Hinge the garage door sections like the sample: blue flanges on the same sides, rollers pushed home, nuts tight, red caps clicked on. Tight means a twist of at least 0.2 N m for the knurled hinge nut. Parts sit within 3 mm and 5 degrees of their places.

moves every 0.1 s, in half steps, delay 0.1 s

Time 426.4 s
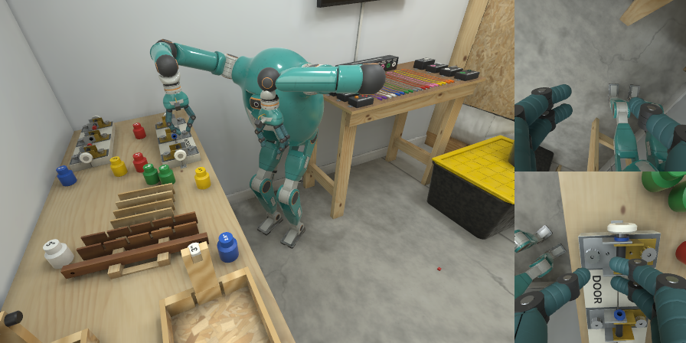C535 R423610487500600500408500461020t500481646i512518646m488519647e401551558 L508619462500600500420500561060t500539645i512462646m488462647e582564456

L500500500500496500500t500504500i500496500m500496500
L500500500498472504500t500513500i500487500m500487500
L500500500500446506500t500520500i500480500m500480500
L502500501500434506500
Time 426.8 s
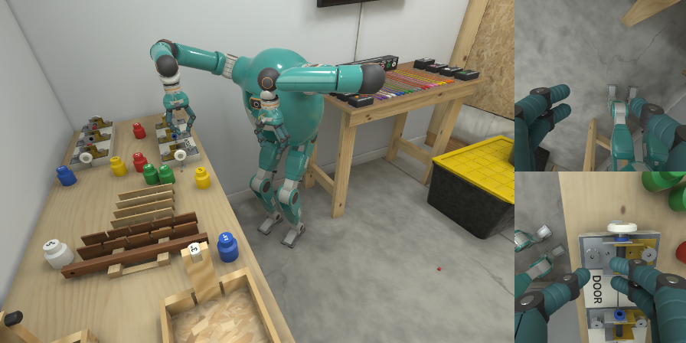C535 R423610487500600500408500461020t500481646i512518646m488519647e401551558 L508619462499600499413499549073t500546646i512455647m488456647e583564457

L500500500500432506500i500490500
L500500500501432507500
L500500500501432507500t500501500
L501500498503432508500
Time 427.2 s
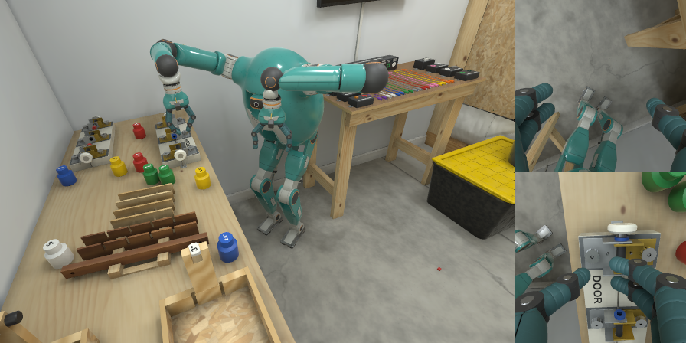C535 R423610487500600500408500461020t500481646i512518646m488519647e401551558 L508619462494600498400494494100t500559645i512442647m488442647e586564458

L501500498503432508500e514492508
L502500501503432508500
L499500502505432509500
L500500500505432509500
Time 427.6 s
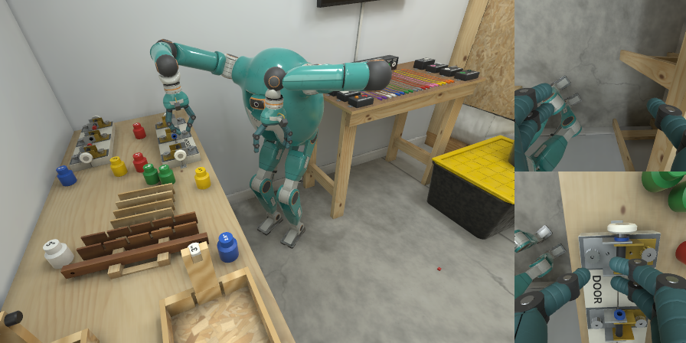C535 R423610487500600500408500461020t500481646i512518646m488519647e401551558 L508620462490599496417489446100t500559646i512442647m488442647e588563459

L500500500505432509500
L502500501507432509500
L502500501509432510500
L500500500509432510500
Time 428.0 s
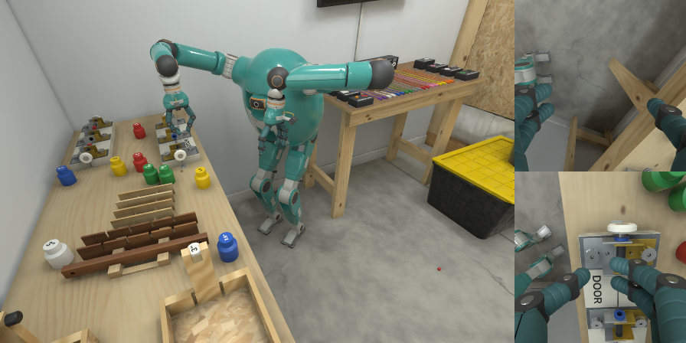C535 R423610487500600500408500461020t500481646i512518646m488519647e401551558 L508619462485599495455489411100t500559646i512442647m488442647e591562461

L500500500509434510500
L500500500509434510500
L502500501511432511500e509492510
L502500501511432511500
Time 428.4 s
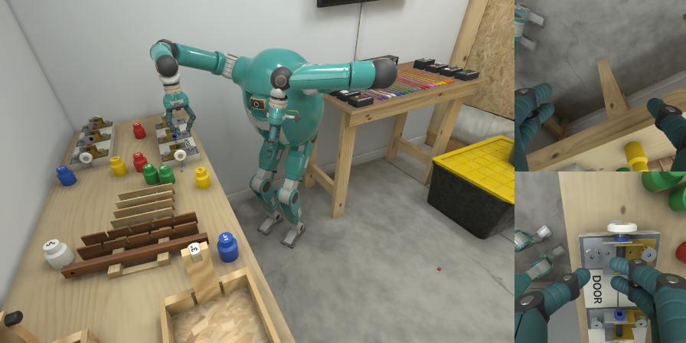C535 R423610487500600500408500461020t500481646i512518646m488519647e401551558 L508620462481598493504494400100t500559646i512442647m488442647e594562462

L500498500511438511500
L501500498508462506500
L501500498504486502500
L500500500
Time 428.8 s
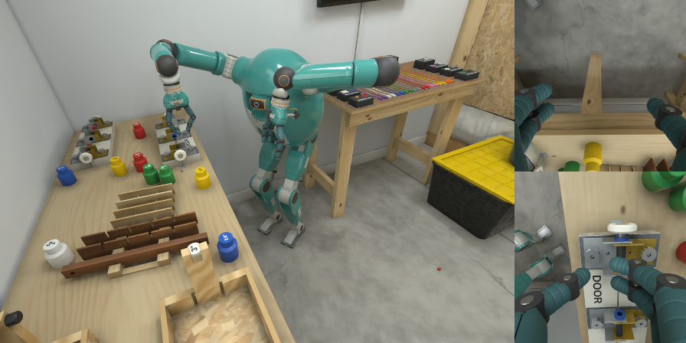C535 R423610487500600500408500461020t500481646i512518646m488519647e401551558 L508619462479597492533500406100t500559646i512442647m488442647e595562463

hold
L500500500500506500500t500504500i500496500m500496500
L508500492495526496500t500512500i500488500m500488500
L515498485491550490500t500512501i500485500m500485500
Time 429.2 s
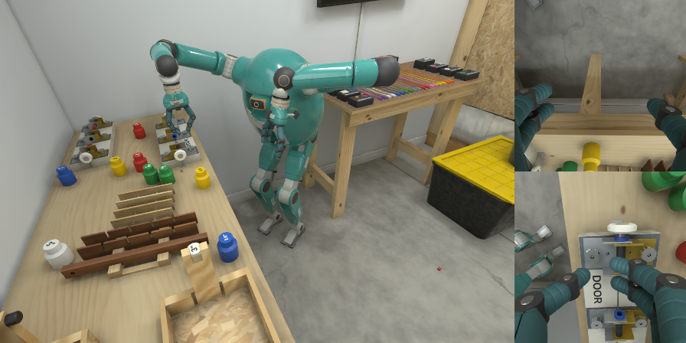C535 R423610487500600500408500461020t500481646i512518646m488519647e401551558 L508619462479597493530499405104t500561646i512440647m488440647e595562464

L517496481490562487500t500511500
L517496481492562488500
L517496481492562488500
L518496482492564488500
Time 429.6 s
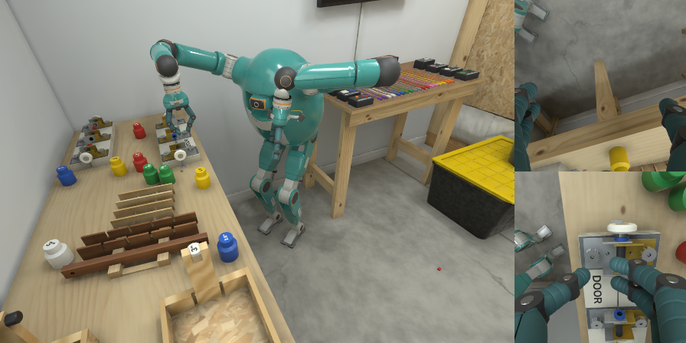C535 R423610487500600500408500461020t500481646i512518646m488519647e400551558 L512619458484599495486492401126t500574646i512426647m488426647e596562464

L518496482493564491500
L519498480495564491500
L517498479496564490500
L517496481496564490500e497494501
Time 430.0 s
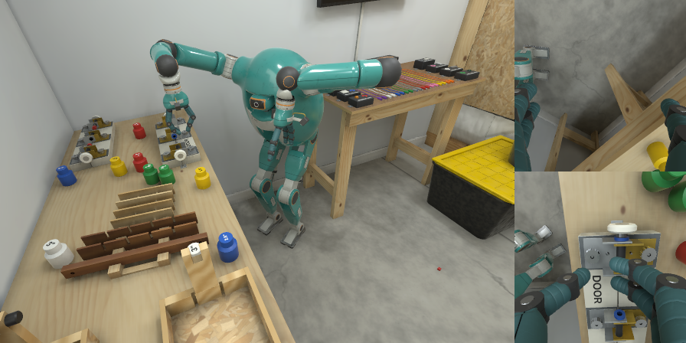C535 R423610487500600500408500461020t500481646i512518646m488519647e400551558 L516618454489599497441491420126t500574646i512426647m488426647e597562464

L517496481497564490500
L518496482497564490500
L518498482497564490500
L517496481499566493500
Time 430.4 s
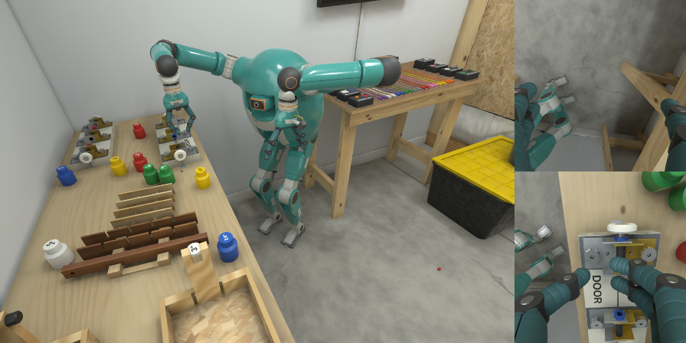C535 R423610487500600500408500461020t500481646i512518646m488519647e400552558 L520617450495600499410495456126t500574646i512426647m488426647e596562464

L517496481501566492500
L517496481501564492500
L518498482501564492500
L518498482503564493500
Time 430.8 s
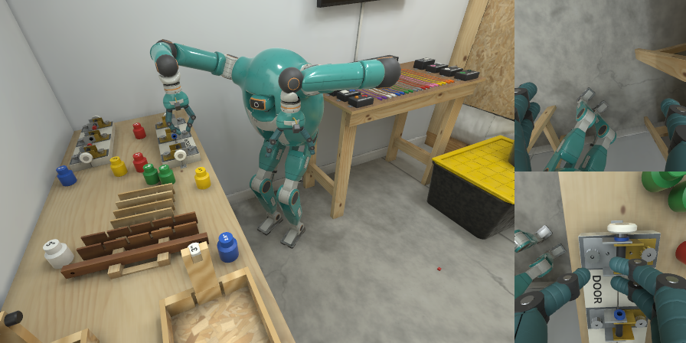C535 R423610487500600500408500461020t500481646i512518646m488519647e400552558 L523616446500600501400500503126t500574646i512426647m488426647e596563464

L517496481503566493500
L517496481504566495500
L517496481504564495500
L518498482507564494500
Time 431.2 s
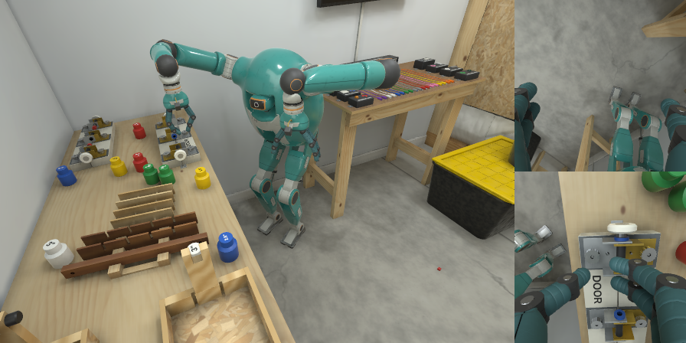C535 R423610487500600500408500461020t500481646i512518646m488519647e400552558 L528616441506600502416503554126t500574646i512426647m488426647e595563463

L517498481507564494500e494496498
L517496481507564494500
L517496481509564495500
L518498483509560495500
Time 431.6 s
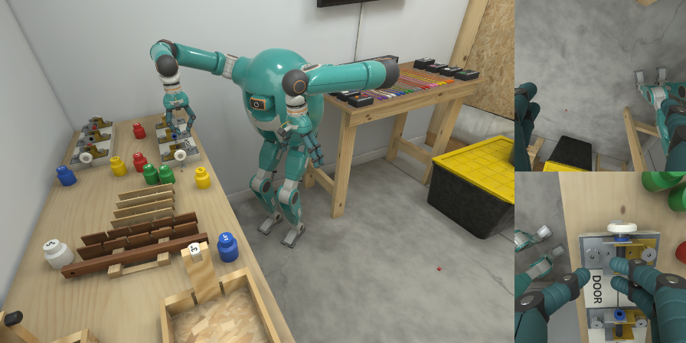C535 R423610487500600500408500461020t500481646i512518646m488519647e400551558 L531615438511599504446503584126t500574646i512426647m488426647e594563462

L511498489505538498500
hold
hold
hold
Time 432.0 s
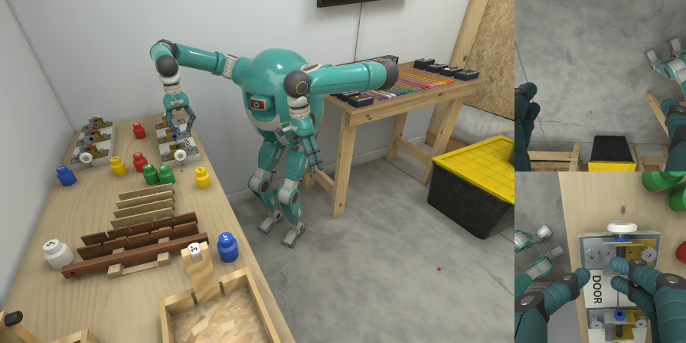C535 R423610487500600500408500461020t500481646i512518646m488519647e400551558 L533615436513599505466500594126t500574646i512426647m488426647e594563462

B501501499
B502505494
B504511487
B507517481
